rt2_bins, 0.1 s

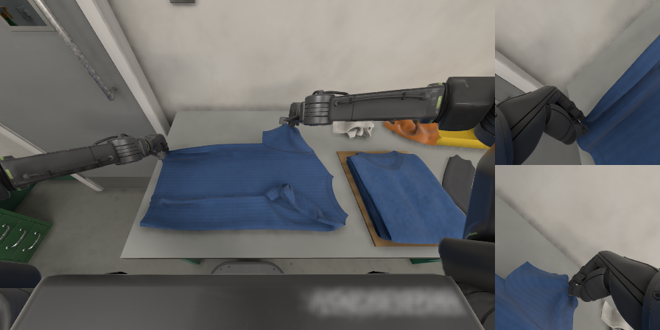R 595 -160 302, 21 0 -98, 98 0 21, 0, tips 12 32 105, 18 41 105, 3 38 105, -11 38 103, -23 40 92. L 553 324 202, 20 0 -98, -98 0 -20, 0, tips 13 -26 104, 18 -39 104, 3 -39 105, -11 -39 103, -24 -40 92. Base. Head 0 54. Camera 126 0 703, 58 0 -82, 0 -100 0

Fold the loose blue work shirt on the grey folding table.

0 128 128 128 128 128 128 254 128 128 128 128 128 128 128 128 128 128 128 128 128 128 128 128 128 128 128 127 128 255 128 128 128 128 128 128 128 128 128 128 128 128 128 128 128 128 128 128 128 128
